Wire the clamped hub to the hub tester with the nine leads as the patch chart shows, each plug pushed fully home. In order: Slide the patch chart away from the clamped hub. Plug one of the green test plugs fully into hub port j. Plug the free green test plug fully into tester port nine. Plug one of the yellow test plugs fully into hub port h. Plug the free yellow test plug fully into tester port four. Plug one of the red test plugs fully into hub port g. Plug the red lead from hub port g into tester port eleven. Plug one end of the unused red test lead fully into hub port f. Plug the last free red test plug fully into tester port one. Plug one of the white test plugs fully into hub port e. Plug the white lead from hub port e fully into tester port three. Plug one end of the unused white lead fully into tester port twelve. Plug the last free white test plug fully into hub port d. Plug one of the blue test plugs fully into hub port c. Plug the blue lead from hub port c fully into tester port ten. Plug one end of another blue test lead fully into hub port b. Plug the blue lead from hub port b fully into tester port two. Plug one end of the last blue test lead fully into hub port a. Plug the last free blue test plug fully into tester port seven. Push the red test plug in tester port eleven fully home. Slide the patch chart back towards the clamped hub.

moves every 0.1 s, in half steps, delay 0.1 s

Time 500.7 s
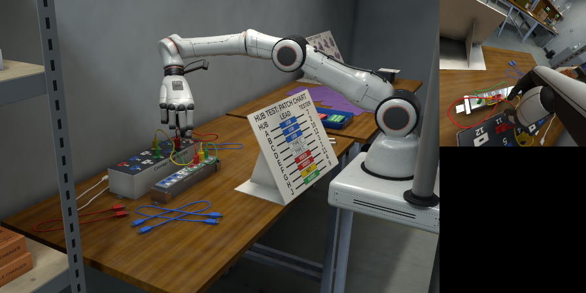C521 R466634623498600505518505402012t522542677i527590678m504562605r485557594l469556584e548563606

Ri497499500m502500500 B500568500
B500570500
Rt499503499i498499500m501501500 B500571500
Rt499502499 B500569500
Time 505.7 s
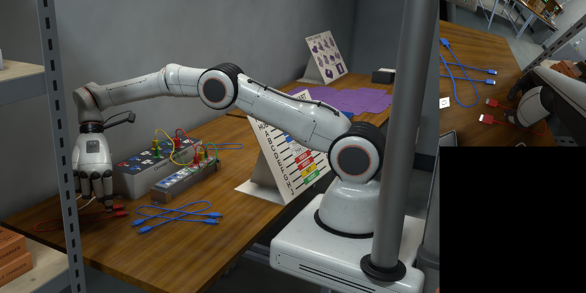C521 R419656551499600505519505402011t521543676i531590678m501562606r486557594l470556584e501570538

R519506499497504499500
R536514500
R543518502497504499500
R539516500496504501500
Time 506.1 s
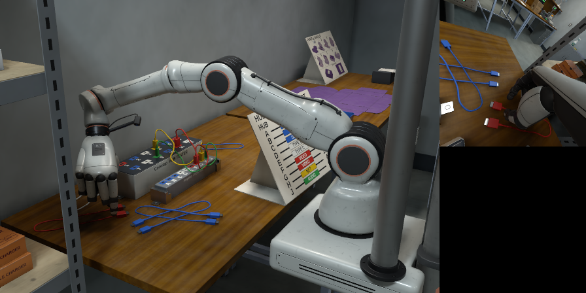C521 R425659551499600504517504401011t521543676i531590678m501562606r486557594l470556584e504564539

R524516500r499500500
R510512500497502499500
hold
R503502501
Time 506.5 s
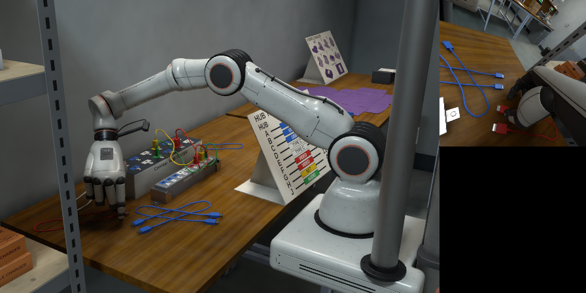C521 R428662551500600502515502401011t521544676i531589678m501562605r485557594l469556584e505562539

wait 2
R501500502
R499500506
R498502508t500499501
R498502508
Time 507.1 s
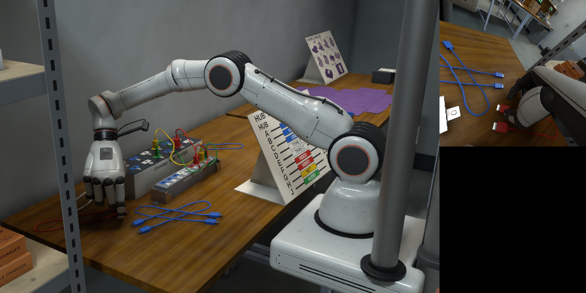C521 R427662552500600502515502401011t521544676i531589678m501562605r485557594l469556584e505563540

R498502508
R500502507
R502502503
hold
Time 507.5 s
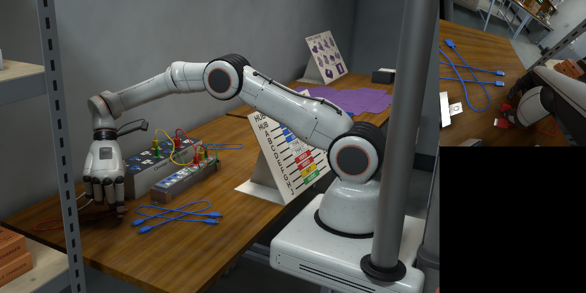C521 R427663553500600502515502401012t521543677i531589678m501562605r485557594l469556584e505565541

hold
hold
hold
Ri506496500m501500500r501500500
Ri505496500m502500500
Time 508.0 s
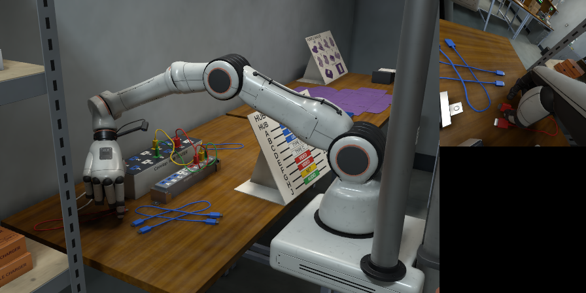C521 R427663553500600502515502401012t521543677i533589679m501562605r485557594l469556584e505565541

Ri502497500m503500500
Ri501497500m503500500
Ri500497500m503500500
Ri500497500
